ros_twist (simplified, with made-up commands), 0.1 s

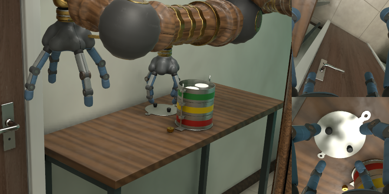R 667 -256 64, 0 -1 -100, -100 8 0, 112, tips 0 -66 179, 65 0 179, 0 66 179, -66 0 179. L 414 501 322, 0 0 -100, -96 29 0, 195, tips 0 110 179, 110 0 179, 0 -110 179, -110 0 179. Camera -506 1327 711, 59 -74 -32, -77 -63 4

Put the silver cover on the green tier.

right_twist: {linear: {x: 0.004, y: 0.006, z: -0.063}, angular: {x: 0.11, y: 0.00, z: -0.08}}
right_gripper: {position: 0.112}
right_thumb: {thumb_x: 0.000, thumb_y: 0.000, thumb_z: 0.000}
right_index: {index_x: 0.000, index_y: 0.000, index_z: 0.000}
right_middle: {middle_x: 0.000, middle_y: 0.000, middle_z: 0.000}
right_ring: {ring_x: 0.000, ring_y: 0.000, ring_z: 0.000}
left_twist: {linear: {x: 0.000, y: 0.000, z: 0.000}, angular: {x: 0.00, y: 0.00, z: 0.00}}
left_gripper: {position: 0.195}
left_thumb: {thumb_x: 0.000, thumb_y: 0.000, thumb_z: 0.000}
left_index: {index_x: 0.000, index_y: 0.000, index_z: 0.000}
left_middle: {middle_x: 0.000, middle_y: 0.000, middle_z: 0.000}
left_ring: {ring_x: 0.000, ring_y: 0.000, ring_z: 0.000}
